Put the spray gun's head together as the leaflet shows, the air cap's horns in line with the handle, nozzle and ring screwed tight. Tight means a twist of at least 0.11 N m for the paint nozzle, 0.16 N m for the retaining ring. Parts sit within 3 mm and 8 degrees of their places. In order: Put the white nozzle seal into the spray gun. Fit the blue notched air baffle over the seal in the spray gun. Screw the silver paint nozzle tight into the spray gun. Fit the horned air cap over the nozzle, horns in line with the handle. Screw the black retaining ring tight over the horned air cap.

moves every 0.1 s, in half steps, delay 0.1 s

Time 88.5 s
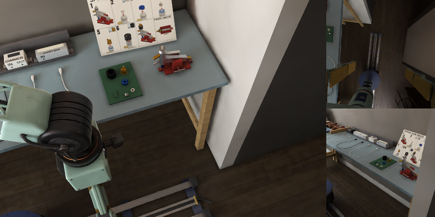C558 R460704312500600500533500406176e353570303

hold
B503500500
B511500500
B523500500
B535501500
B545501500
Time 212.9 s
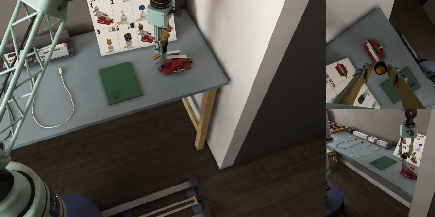C558 R497763500500600500469500405056e437616420

R500500500500416500500
R500500500500418500500
R500500500500418500500
R500500500500416500500
R500500500500416500500
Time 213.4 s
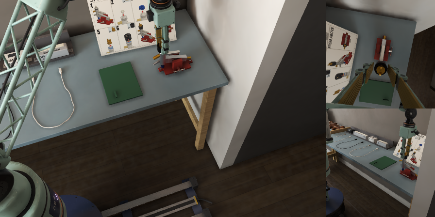C558 R497763500500600500544500410056e437616420

R500500500499416501500
R500500500500416500500
R500500500500416500500
R500500500500416500500
R500500500500416500500
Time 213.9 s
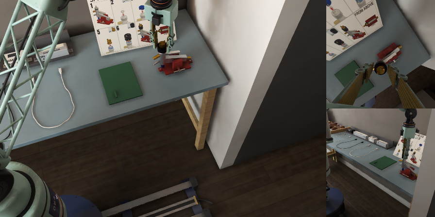C558 R497763500500600500594500467056e437616420

R500500500500416500500
R500500500500416500500
R501500501500416500500
R500500500500416500500
R500500500500418500500
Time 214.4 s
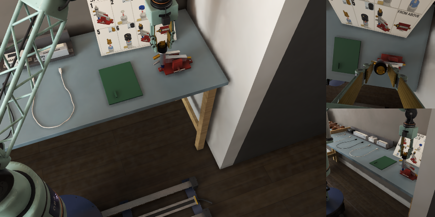C558 R497763500500600500590500543056e437616420

R500500500500418500500
R500500500500416500500
R500500500500416500500
R500500500500422500500
R500500500500450500500
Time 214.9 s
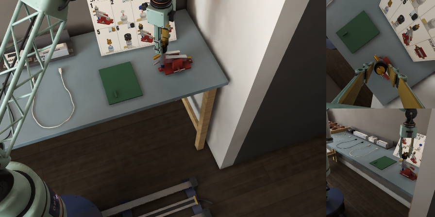C558 R497763500500600500535500594056e437616420

hold
hold
hold
R500500500500500500480
hold
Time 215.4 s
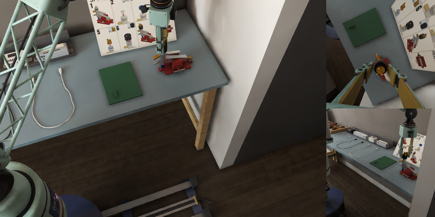C558 R497763500500600500521500598056e437616420

hold
hold
hold
hold
R500500500500504500500
R500500500500518500500
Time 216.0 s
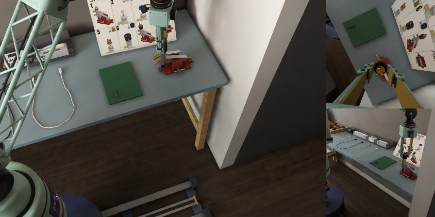C558 R497763500500600500520500598045e437616420

R500502500500534500500
R500502500500556500500
R500502500500574500500
R500502500500582500500
R500502500500582500500
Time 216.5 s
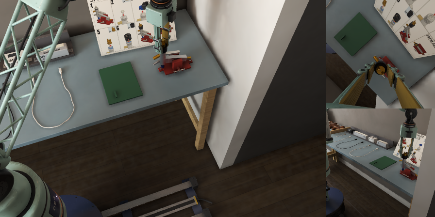C558 R497763500500600500557500582045e437616420

R500502500500582500500
R500502500500582500500
R500502500500582500500
R500502500500582500500
R501502501500582500500
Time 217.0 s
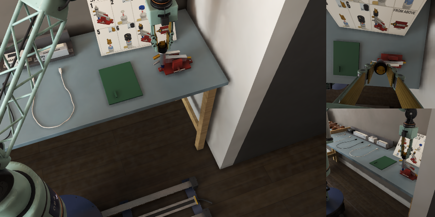C558 R497763500500600500598500521045e437616420

R501502501500582500500
R501502501500582500500
R500500500500582500500
R501500501500582500500
R501500501500582500500
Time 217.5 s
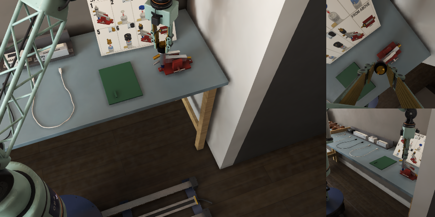C558 R497763500500600500585500448045e437616420

R501500501500584500500
R501500501499582499500
R501500501499582499500
R501500501500582500500
R501500501500582500500
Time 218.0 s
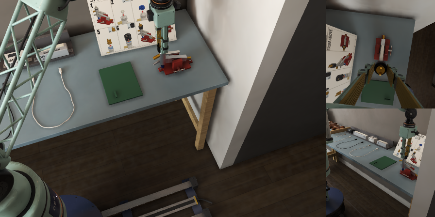C558 R497763500500600500525500403045e437616420

R501500501499582499500
R501500501499582499500
R501500501500584500500
R501500501500584500500
R501500501500582500500
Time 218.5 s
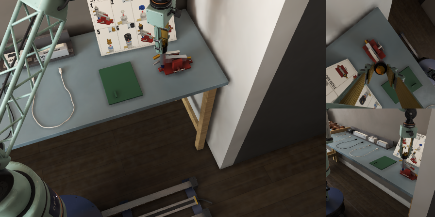C558 R497763500500600500451500413045e437616420

R501500501500582500500
R501500501500582500500
R501500501500582500500
R501500501500584500500
R500500500500584500500
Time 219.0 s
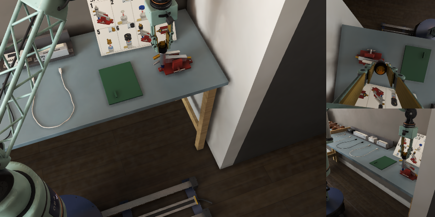C558 R497763500500600500405500470045e437616420

R500500500500580500500
R500500500500550500500
R500500500500524500500
hold
hold
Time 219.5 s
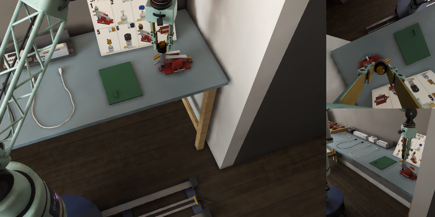C558 R497763500500600500402500521046e437616420

R500500500500502500510
hold
hold
hold
hold
hold
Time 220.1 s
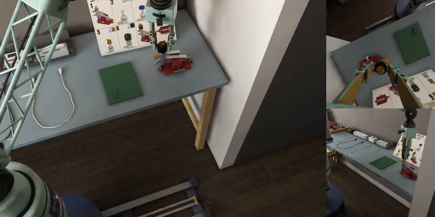C558 R497763500500600500402500522056e437616420

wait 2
R500488500500500500540
R500474500500500500540
R500448500500500500540
R500428500500500500540
R500412500500500500540
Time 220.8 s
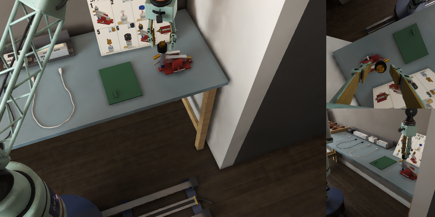C558 R497758500500600500402500522080e436614418

R500408500
R500420500
R500438500
R500460500
R501476501
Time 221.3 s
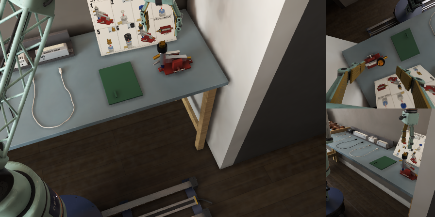C558 R497736500501600501402501522120e431606412

R500490500
hold
hold
hold
hold
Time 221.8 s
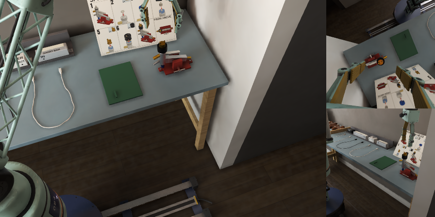C558 R497733500500600500402500522120e431606412

hold
hold
hold
hold
hold
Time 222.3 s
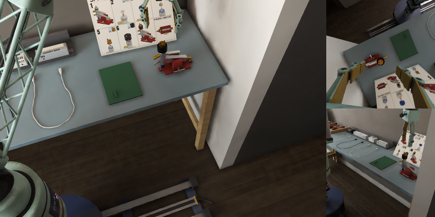C558 R497733500500600500402500522120e431606412

done
